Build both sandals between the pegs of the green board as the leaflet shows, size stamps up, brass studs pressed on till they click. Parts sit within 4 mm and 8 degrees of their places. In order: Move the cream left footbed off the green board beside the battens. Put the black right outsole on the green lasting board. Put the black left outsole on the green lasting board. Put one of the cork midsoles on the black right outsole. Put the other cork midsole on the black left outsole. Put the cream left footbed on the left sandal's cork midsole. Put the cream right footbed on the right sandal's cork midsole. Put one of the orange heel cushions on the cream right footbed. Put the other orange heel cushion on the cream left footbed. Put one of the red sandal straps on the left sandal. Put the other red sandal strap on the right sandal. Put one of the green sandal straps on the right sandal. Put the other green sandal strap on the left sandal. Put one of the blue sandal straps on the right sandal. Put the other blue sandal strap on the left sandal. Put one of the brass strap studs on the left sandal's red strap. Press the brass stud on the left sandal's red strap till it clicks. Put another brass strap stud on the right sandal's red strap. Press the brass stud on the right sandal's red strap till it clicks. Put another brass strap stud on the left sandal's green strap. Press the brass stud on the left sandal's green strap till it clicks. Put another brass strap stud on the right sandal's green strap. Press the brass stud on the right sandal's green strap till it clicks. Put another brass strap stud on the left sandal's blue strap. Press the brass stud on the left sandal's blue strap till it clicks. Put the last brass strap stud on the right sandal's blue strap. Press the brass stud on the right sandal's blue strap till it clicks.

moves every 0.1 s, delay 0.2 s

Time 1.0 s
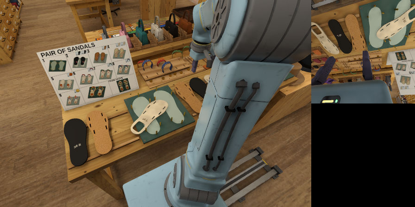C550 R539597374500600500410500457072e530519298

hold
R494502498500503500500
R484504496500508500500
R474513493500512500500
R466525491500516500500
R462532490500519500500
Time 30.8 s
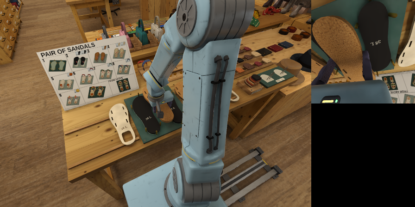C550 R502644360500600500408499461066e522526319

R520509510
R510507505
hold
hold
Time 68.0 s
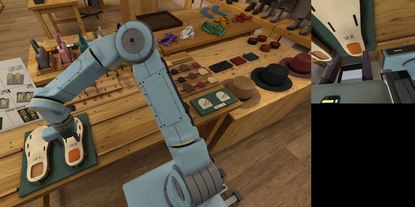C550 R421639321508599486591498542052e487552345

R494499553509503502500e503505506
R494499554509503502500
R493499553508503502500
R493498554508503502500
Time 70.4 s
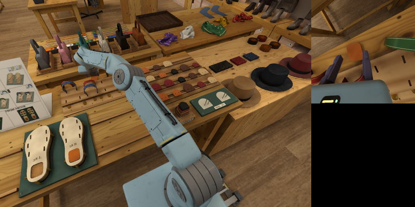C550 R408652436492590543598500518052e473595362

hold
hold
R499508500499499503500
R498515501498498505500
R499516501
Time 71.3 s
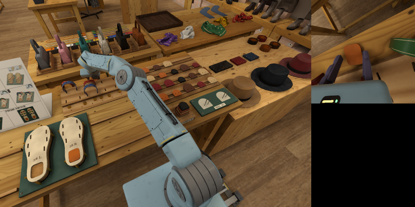C550 R407659436487590541598505520052e475598364

hold
hold
R500500500500500500460
R499500500500500500460
R500500500500500500460
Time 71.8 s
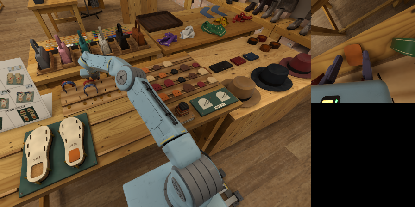C550 R406659436487590541598506520052e475599364

R500500500500500500460
R500500500500500500490
R500501500500500500490
R500493499500500500490
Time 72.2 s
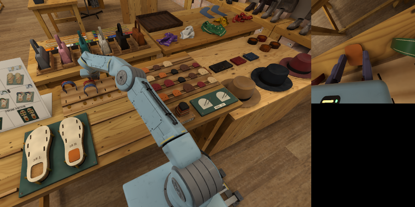C550 R406659436487590541598506520041e474599364

R500481499e503492499
R499468496e504485498
R499462491500499500500
R498461484
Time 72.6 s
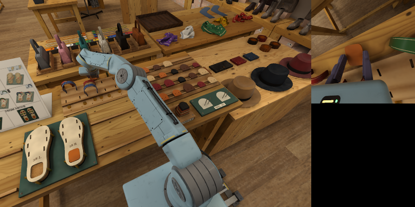C550 R406653436486590541598506520041e475597363

R497465476500499499500
R496472467500498499500
R495479457
R495488452500498500500
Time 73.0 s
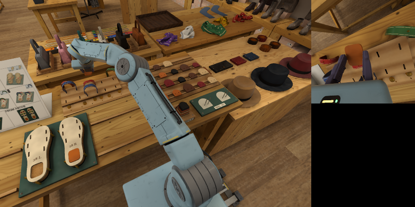C550 R405637427486590541597505522041e478584361

R495497450500497499500
R495503449e505477487
R494506448499498500500
R494507448499497499500
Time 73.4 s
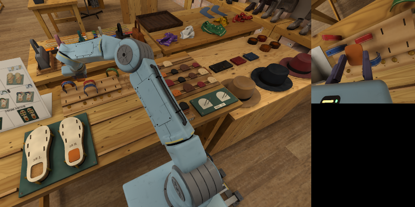C550 R403633406486590541597504525041e482568354

R494506449500497499500
R494506448500498499500
R494506449500498500500
R494506449500497500500e492490485
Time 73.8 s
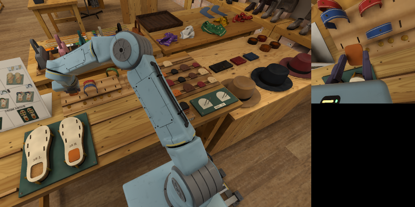C550 R400636383485590541596503529041e482559348

R495506449500497499500e491492485
R495507449500498499500e488493483
R494506448500498499500e487493482
R494506448500497499500e486495481
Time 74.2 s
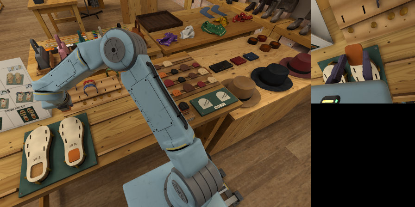C550 R398639361484590540594502533041e478554340

R494506449e485496481
R494506449500498500500e484497480
R494506449500497500500e483499479
R495507449500497499500e483501479
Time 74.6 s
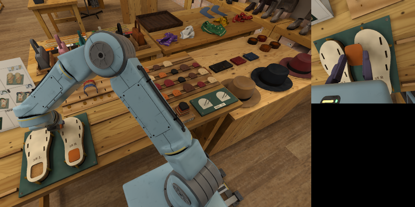C550 R395642338483590540593502536041e472552332

R495506449500498499500e482502478
R495506449500498499500e481503478
R494506449500497499500e481504477
R495506455e483505478
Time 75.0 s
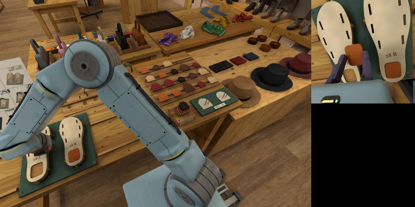C550 R393644315482590540592501539041e464552323

R496505464500498500500e486504482
R498503477e491503489
R499501491e497502496
R500500499500500500500e499501499
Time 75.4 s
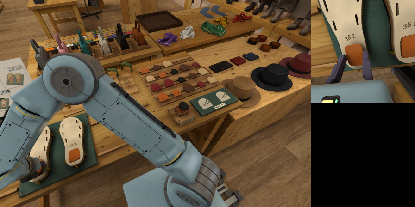C550 R391647297481590539590500543041e457554313

hold
hold
R500500500
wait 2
R500501500496500500500
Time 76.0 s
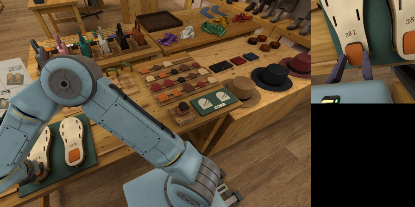C550 R391647296482590539590500543041e456554312

R500502500491500500500
R500502501489500500500
R499502501490500500500
R499504501494500500500
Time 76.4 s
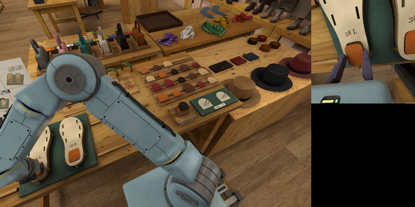C550 R391647296482593532590503543041e457555315

R499505501
R499503502501500500500
R499501503503500501500
R500502502508500504500
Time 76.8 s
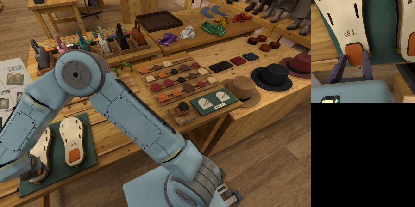C550 R390649296482595525590507542041e458556320

R500503500511500506500
R500502499508500504500
hold
hold
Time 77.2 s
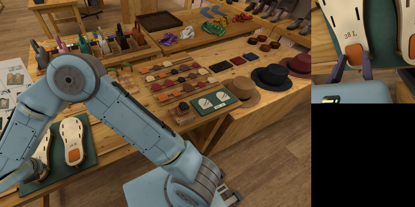C550 R390650297476590536590507543041e457555315

hold
R500501501500500500510
R500501500500500500507
hold
hold
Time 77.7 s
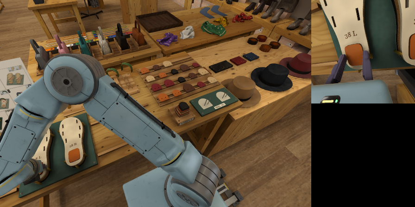C550 R390650297476590537590507543042e456554314

R501500500
R502499500
R503494499
R504487496
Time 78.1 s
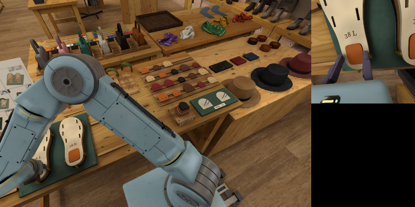C550 R390650297476590537590507543048e457554314

R504484495500500500488e507492499
R502487497
R500492499
hold
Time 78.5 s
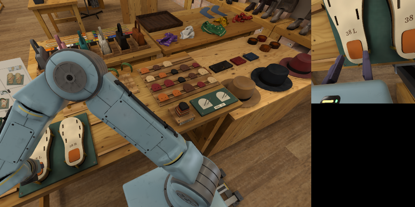C550 R392645296476590537590507543044e459551313

hold
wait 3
B500503500
B500512500
B500524500
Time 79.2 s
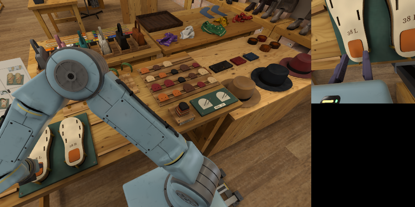C550 R392643295476590537590507543036e460551313

B500537500
B500547500
B500555500
B500559500
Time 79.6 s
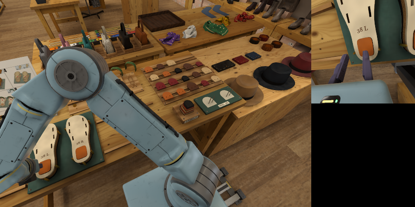C550 R392643295476590537590507543036e460551313

B500560500
B500559500
B500554500
B500547499
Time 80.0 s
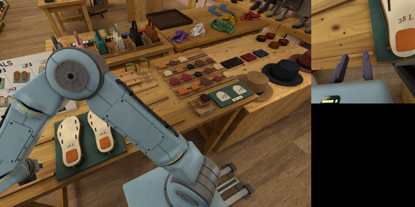C550 R392643295476590537590507543036e460551313

B500538499
B500527500
B500513500
hold
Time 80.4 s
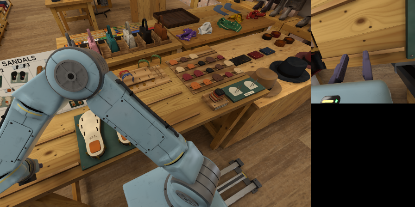C550 R392643295476590537590507543036e460550313

hold
hold
hold
hold
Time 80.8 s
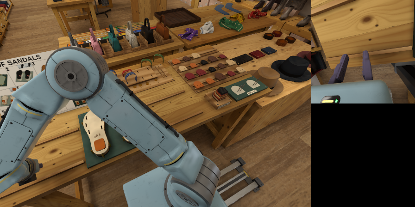C550 R392643295476590537590507543036e460551313

R504494509499503501500
R509489520498506502500
R515491534496509502500
R518497543494512503500
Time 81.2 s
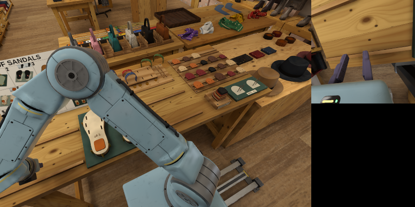C550 R393642297476590537591507542036e462550314

R520499548494513503500
R521498547495513503500e528495526
R521499546495514503500
R521500548495514503500
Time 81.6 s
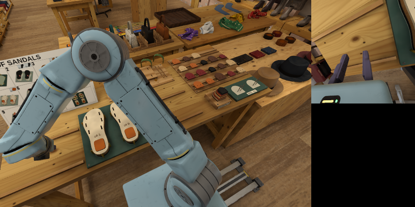C550 R400640314478592534596514525036e472546323

R521499548495514503500
R521498548495514503500
R520499547495514503500
R520499547495514503500e525504521
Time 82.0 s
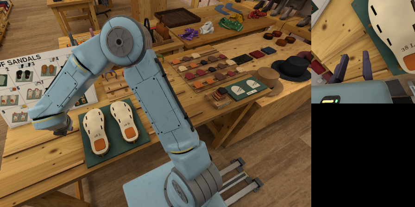C550 R410640335480593531598520503036e484544333

R521499547495513502500e525505521
R522499547495514502500e524506518
R521499547496514502500e522507517
R520499548496514502500
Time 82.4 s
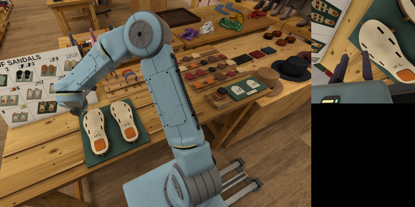C550 R419639356483595527595523481036e496545342

R521499548496514502500
R521500547496514502500
R521499547496514502500
R521499547496514502500
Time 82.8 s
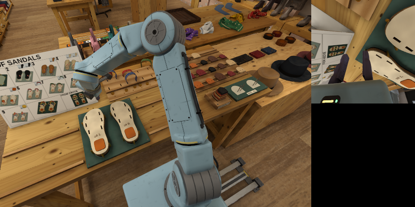C550 R428638377485596524588524459036e505549349

R521499548496515502500
R521499547496515501500
R521499547496514501500e509519517
R521500547496514501500
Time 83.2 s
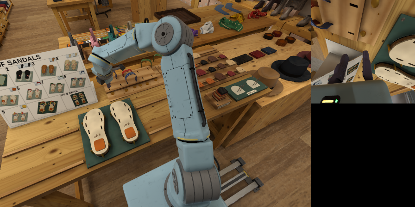C550 R438638398487597521576523439036e511554356

R521500548497514501500
R520499547497514501500
R520501546497514501500
R520505543497514500500
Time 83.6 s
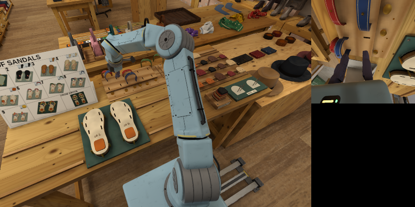C550 R447638419490598518560520423036e514563363

R513513529498510500500
R506519515
R502514506500501500500
hold
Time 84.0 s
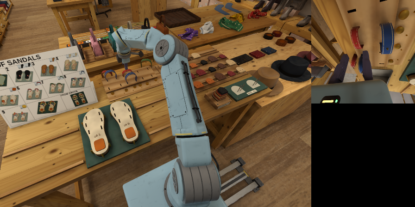C550 R455640436492599515544517412036e512573368

hold
hold
hold
R501506500501500500500
R502512501
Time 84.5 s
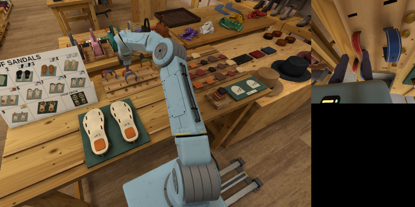C550 R456644438492599515543517411036e511576370

R501515502
R499514503
R497510503
R498504504
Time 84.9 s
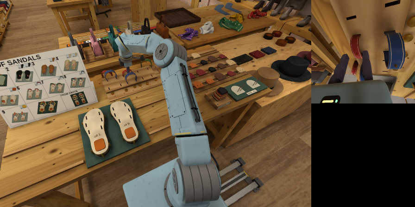C550 R456648438492598516543517411036e512578371

R499501503
hold
hold
R500500500500500500464
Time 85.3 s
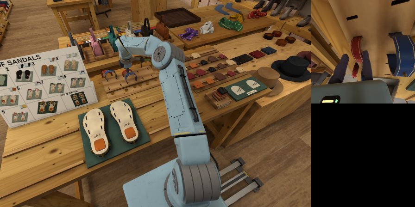C550 R455651440492598516543517411036e510580371

hold
hold
hold
hold
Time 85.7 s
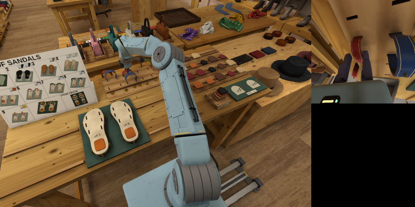C550 R455651440492598515543517411022e510580371

hold
R500498500
R500487500e502496499
R500474500e501491496
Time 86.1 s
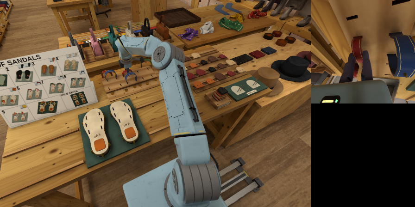C550 R455651440492598516543517411019e510580371

R500469499e499487494
R498469495e499484492
R495469487e500479490
R492470478e502474487
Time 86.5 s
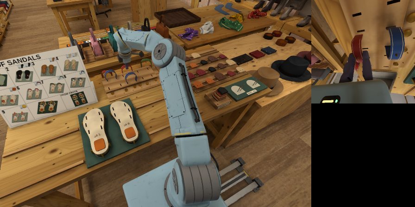C550 R455640439492598516543517411019e510577370

R487479467e504472484
R484491457e504472483
R482501453e503476484
R482506452e500479485
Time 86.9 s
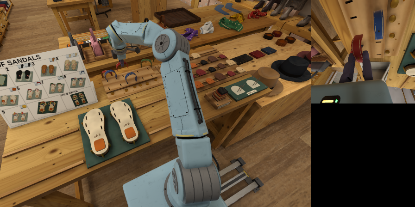C550 R450629428492598516543518411019e511566364

R482508453e497482486
R482507453e495484486
R482507453e493486486
R482508453e490487487
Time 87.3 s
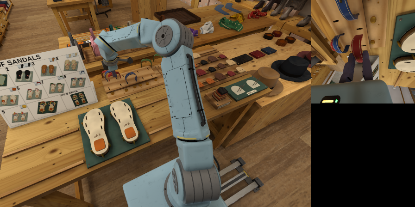C550 R443632406492598516543518411019e511556357

R482508452e488488487
R482507453e487489486
R482507452e485491486
R482507452e483492486
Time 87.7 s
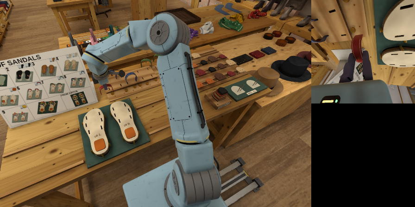C550 R435635386492598516543518411019e507550351

R483508453e482494486
R483507455e481495487
R486506463
R490505473
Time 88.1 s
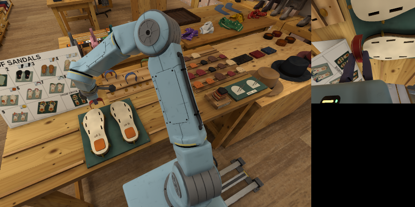C550 R427639365492598516543518411019e500546345

R495503486
hold
R500499500
hold
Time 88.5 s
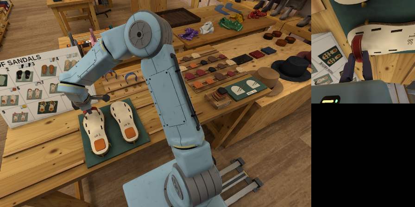C550 R423640355492598516543518411019e495545341

hold
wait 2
R500503501499500499500
R500506502498500499500
R500509502
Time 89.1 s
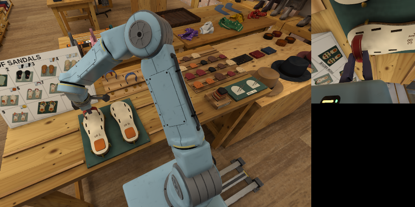C550 R423640355492598516543517411019e495545341

R501510501
R500511499
R500511500
R500509500
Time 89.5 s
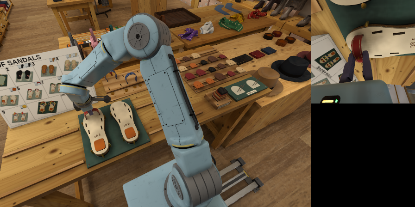C550 R423644356493599514543516411019e494547343

R500506500
hold
hold
R500501500500500500511
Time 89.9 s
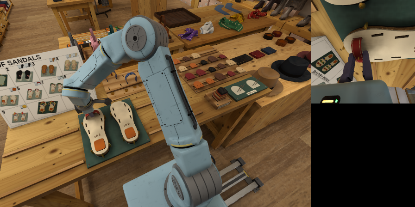C550 R423648356493599514543516411019e492549344

hold
hold
hold
hold
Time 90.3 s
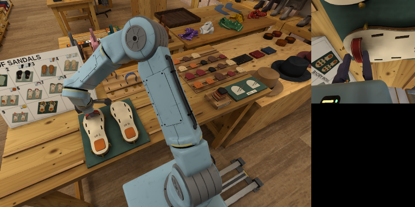C550 R423648356493599514543516411030e492549344

R501498499
R501495498
R502484497
R502475498500501500503
R504475507500502500500
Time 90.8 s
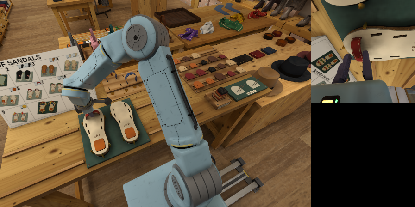C550 R424646355493599514543516411030e493548343

R505481520500502501500
R507488536500504502500e515503510
R510493547501506502500e513508515
R511495553501507501500e512510515
